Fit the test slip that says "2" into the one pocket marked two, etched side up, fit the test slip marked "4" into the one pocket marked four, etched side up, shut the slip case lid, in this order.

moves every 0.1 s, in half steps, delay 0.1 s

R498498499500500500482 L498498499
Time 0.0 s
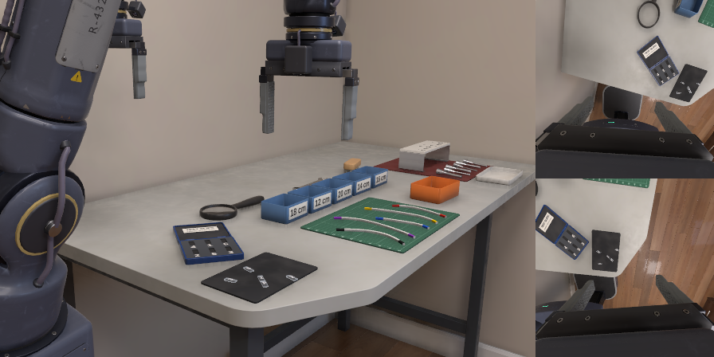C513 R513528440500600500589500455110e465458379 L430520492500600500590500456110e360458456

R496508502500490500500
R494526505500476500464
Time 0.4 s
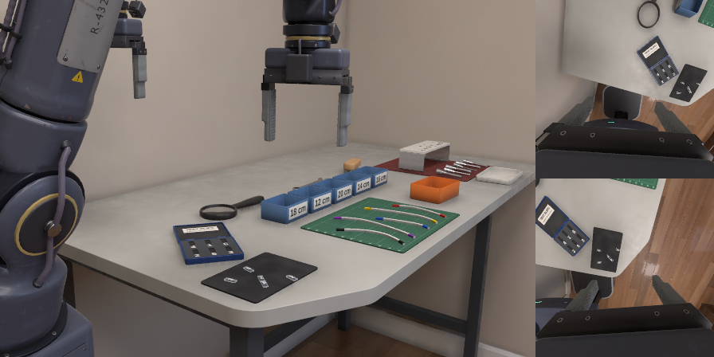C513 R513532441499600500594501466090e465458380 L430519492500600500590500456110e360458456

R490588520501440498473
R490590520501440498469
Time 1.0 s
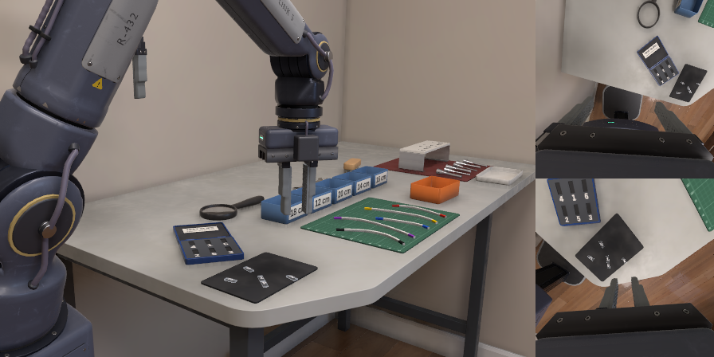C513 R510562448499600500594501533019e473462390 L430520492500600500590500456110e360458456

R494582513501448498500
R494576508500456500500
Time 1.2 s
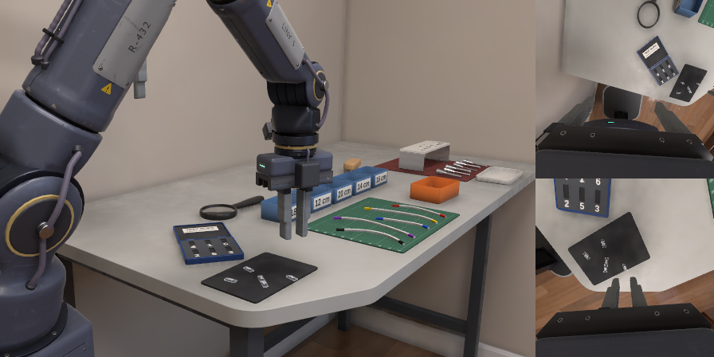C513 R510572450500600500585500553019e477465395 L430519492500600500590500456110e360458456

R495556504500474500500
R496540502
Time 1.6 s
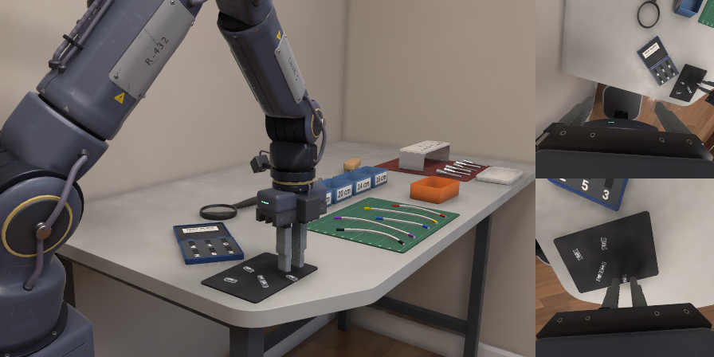C513 R509583450500600499575501566019e483470401 L430520492500600500590500456110e360458456

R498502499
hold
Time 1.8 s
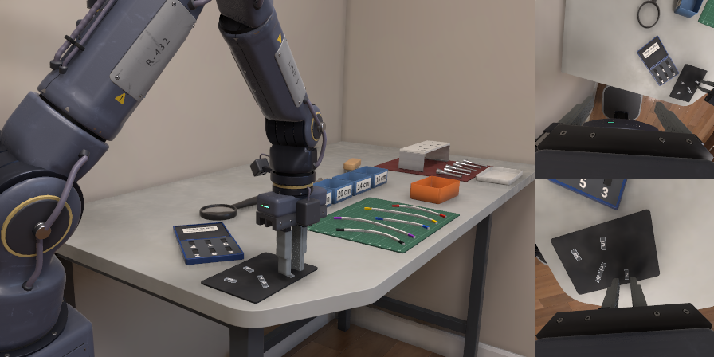C513 R509585450500600500575500566019e483470401 L430520492500600500590500456110e360458456

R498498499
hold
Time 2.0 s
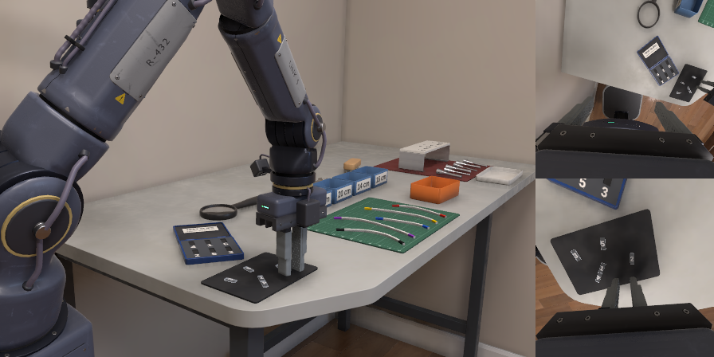C513 R509585450500600500575500566019e483470401 L430520492500600500590500456110e360458456

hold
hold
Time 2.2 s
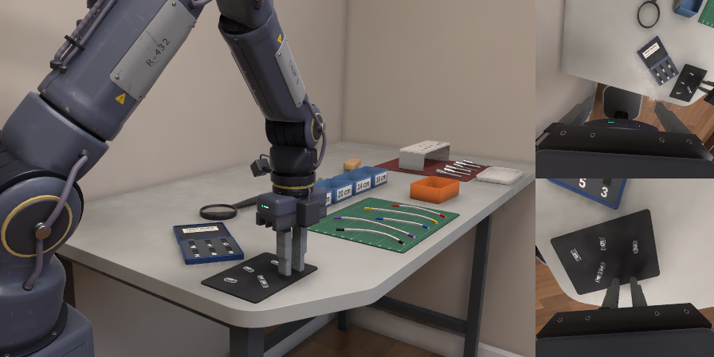C513 R509585450500600500575500566019e483470401 L430520492500600500590500456110e360458456

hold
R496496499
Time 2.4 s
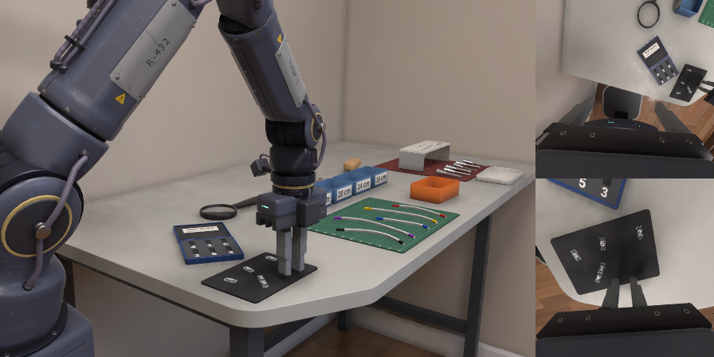C513 R509585450500600500575500566019e483470401 L430520492500600500590500456110e360458456

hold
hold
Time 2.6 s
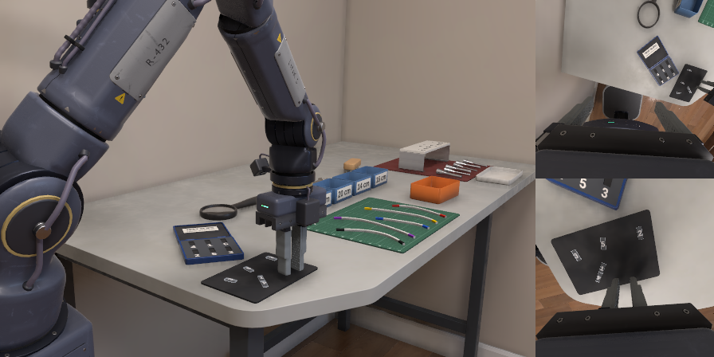C513 R509585450500600500575500566019e483470401 L430520492500600500590500456110e360458456

hold
R494496508500496500500
R489494519500494500500
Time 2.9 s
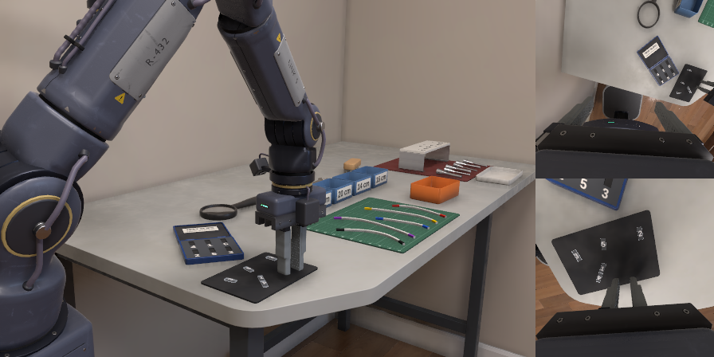C513 R509585451500600500575500566019e483470401 L430520492500600500590500456110e360458456

R486492534501492498500 L496500499
R480494545501490498500
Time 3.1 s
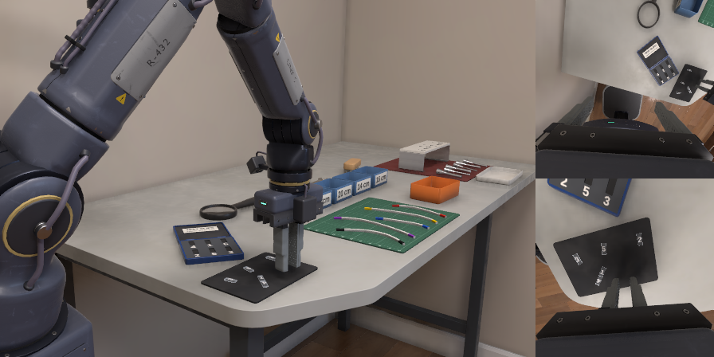C513 R508584453500600500573500568019e483470402 L430520492500600500590500456110e360458456

R477496550500490500500
R478498551500490500500
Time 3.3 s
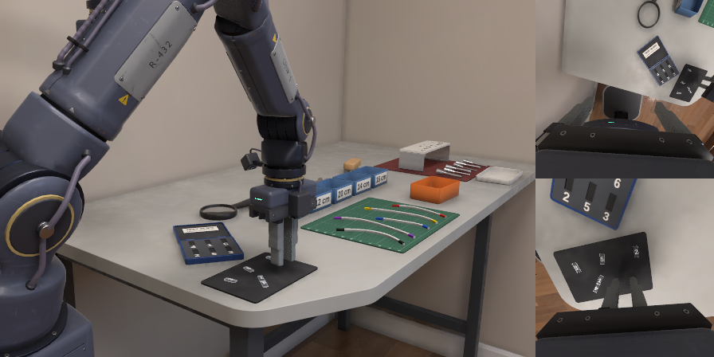C513 R506584459500600500570500571019e483471405 L430520492500600500590500456110e360458456

R479500547500490500500
R482502539500490500500
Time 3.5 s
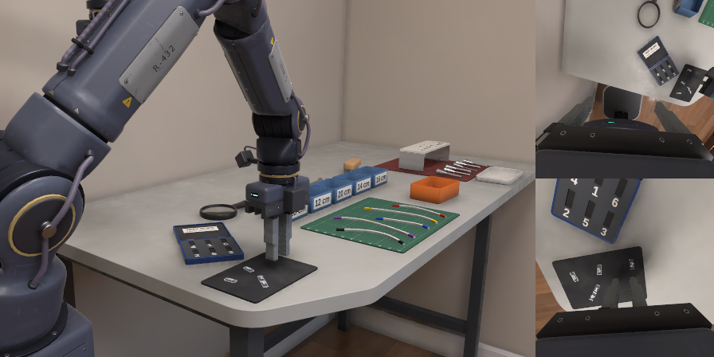C513 R504584464500600500568500574019e483473408 L430520492500600500590500456110e360458456

R487502528500492500500
R492502519500494500500
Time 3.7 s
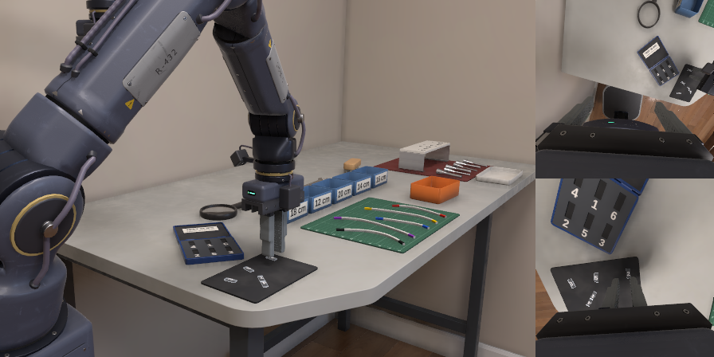C513 R502584468500600500565500576019e483474411 L430520492500600500590500456110e360458456

R495500511
R495500507
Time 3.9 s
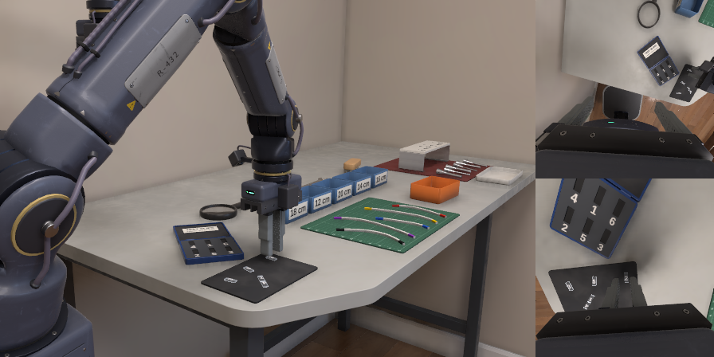C513 R502584470500600499564500577019e483475413 L430520492500600500590500456110e360458456

R495500504
L498498499
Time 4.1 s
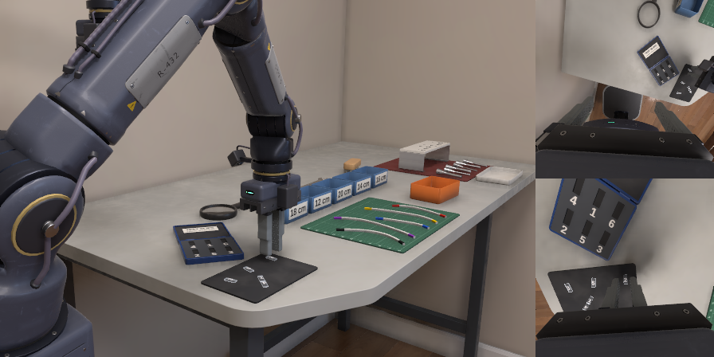C513 R501584471500600499564500577019e483475414 L430520492500600500590500456110e360458456

R497498500
hold
hold
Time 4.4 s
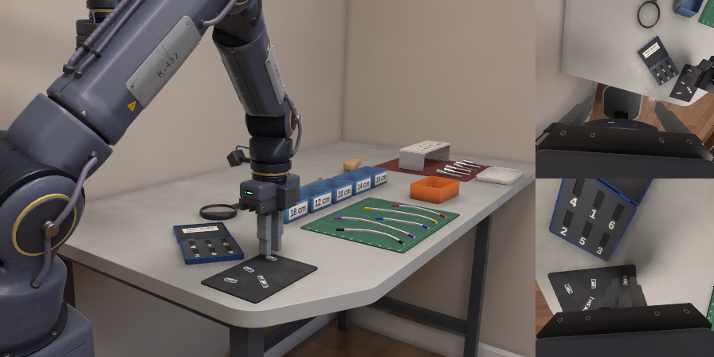C513 R501585471500600500564500577019e483475414 L430520492500600500590500456110e360458456

R501508498
R502518497
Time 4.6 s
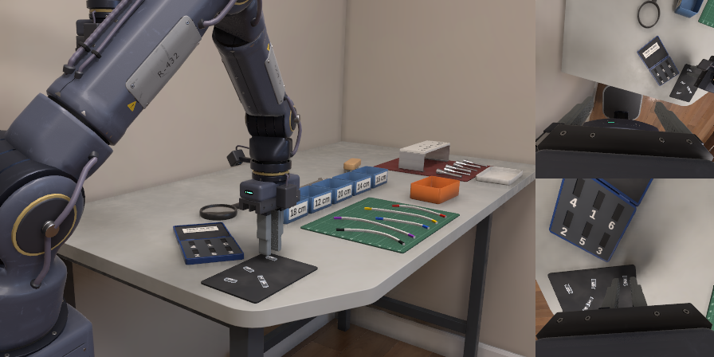C513 R501585471500600500564500577019e483475414 L430520492500600500590500456110e360458456

R501516498
R498510499
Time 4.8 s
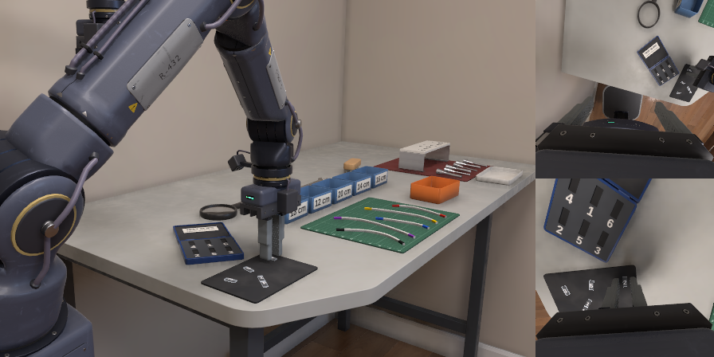C513 R501587471500600499564500577019e483476415 L430520492500600500590500456110e360458456

R498504499
hold
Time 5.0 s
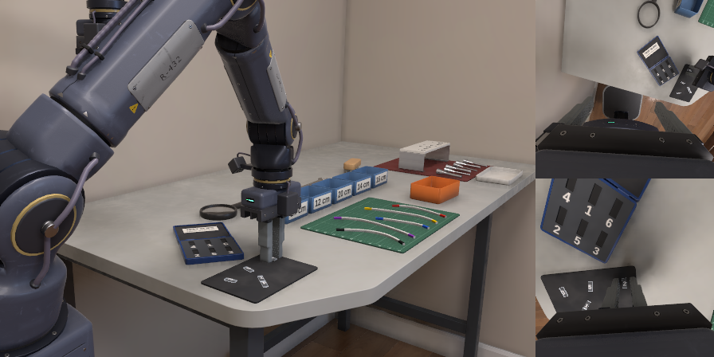C513 R502588471500600500564500577019e484477415 L430520492500600500590500456110e360458456

hold
R498498499
R498496499500500500489
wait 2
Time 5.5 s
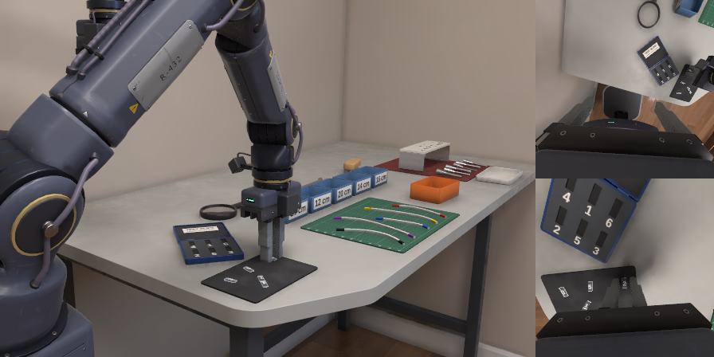C513 R502588471500600500564500577019e484477415 L430520492500600500590500456110e360458456

hold
hold
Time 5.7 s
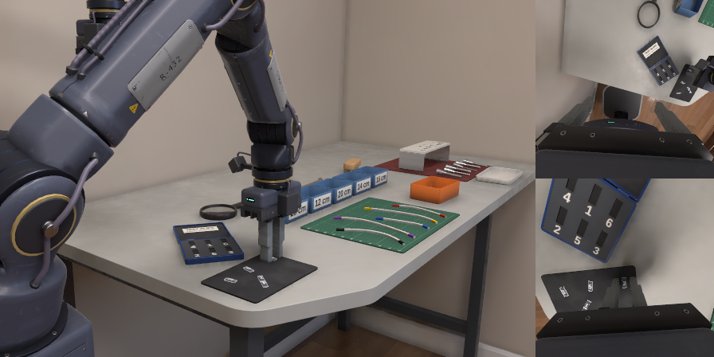C513 R502588471500600500564500577019e484477415 L430520492500600500590500456110e360458456

hold
hold
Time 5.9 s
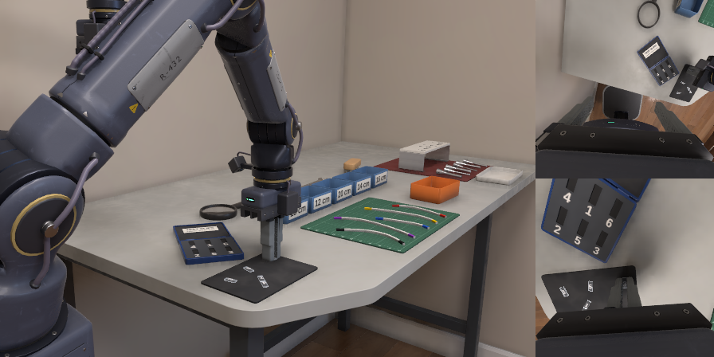C513 R502587471500600500564500577008e484477415 L430520492500600500590500456110e360458456

R498498499500500500497
hold
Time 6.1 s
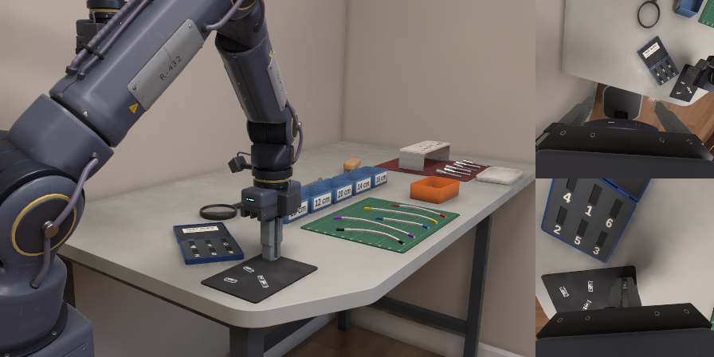C513 R502587471500600500564500577008e484477415 L430520492500600500590500456110e360458456

hold
R497484498
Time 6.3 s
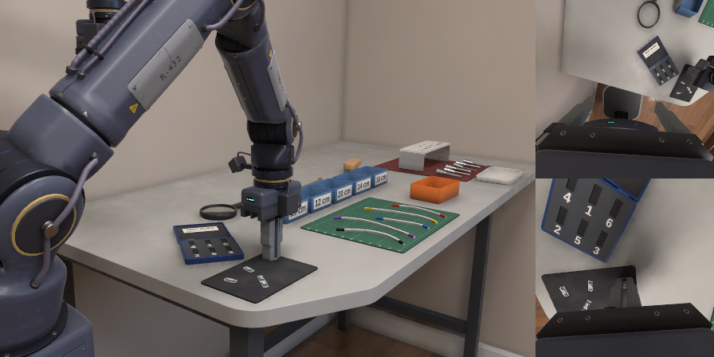C513 R502587471500600500564500577007e484477415 L430520492500600500590500456110e360458456

R494470498501502498500
R477458501501510498500
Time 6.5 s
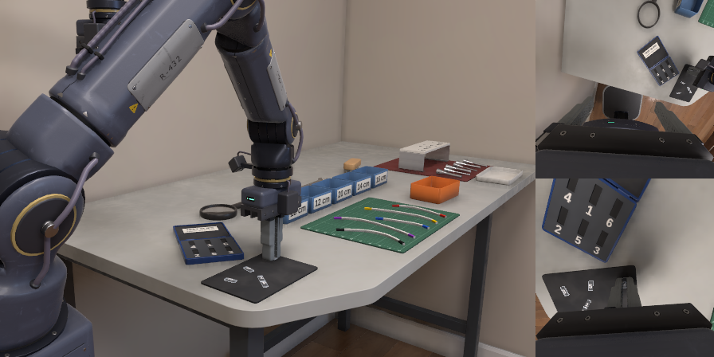C513 R502586471500600500564500577007e483476414 L430520492500600500590500456110e360458456

R456458503500520500500
R433468504500528500500
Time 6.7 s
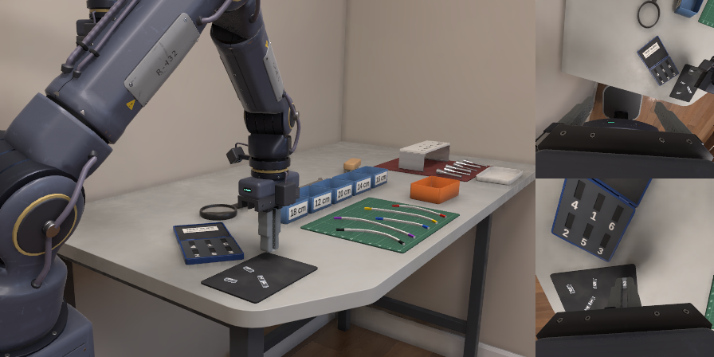C513 R500582471500600500566500575007e481473413 L430520492500600500590500456110e360458456

R417484507500534500500
R407496507500538500500
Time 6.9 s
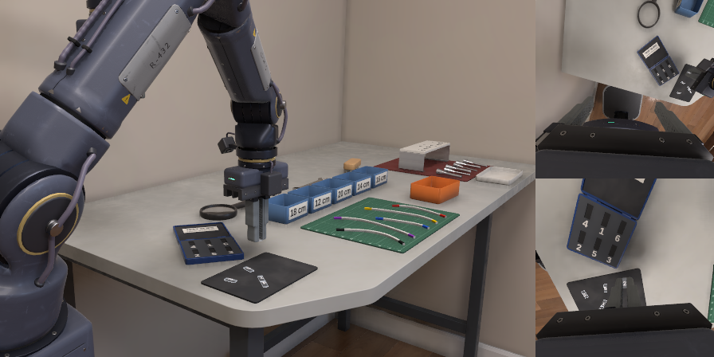C513 R493579472500600500573500568007e478471412 L430520492500600500590500456110e360458456

R407504507500538500500
R417512507500538500500
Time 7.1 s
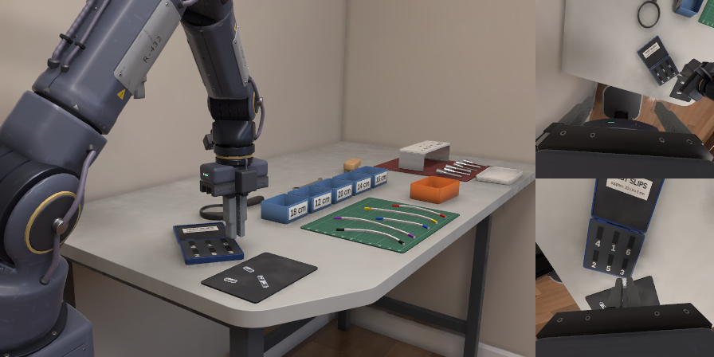C513 R483578473500600500582500557007e473468413 L430520492500600500590500456110e360458456

R432520506499538502500
R456524503499532502500
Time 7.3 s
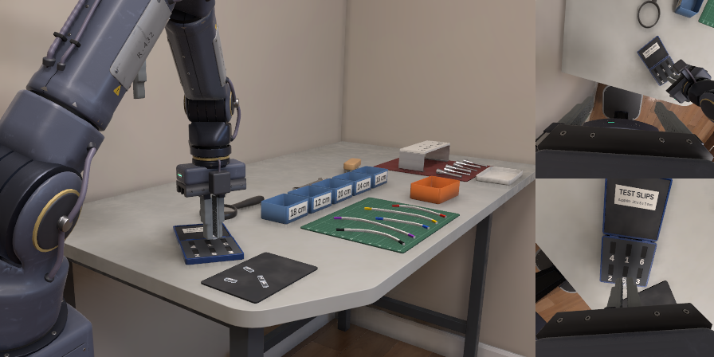C513 R474579474501600500590499545007e469467416 L430520492500600500590500456110e360458456

R476520500500522500500
R490512497502512501500
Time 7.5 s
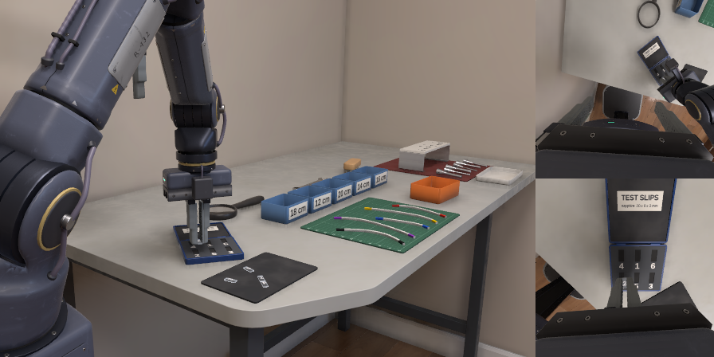C513 R469582474500600499594500533007e467468419 L430520492500600500590500456110e360458456

R496506499502504501500
hold
